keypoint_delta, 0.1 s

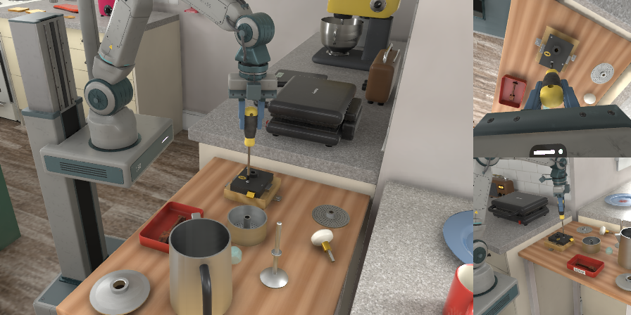R 46 429 932, 0 100 -3, 100 0 6, 31. Base. Camera 1493, 1 49 87, 100 -3 0

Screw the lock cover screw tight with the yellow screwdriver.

R499506500514501489490501511 B500500500
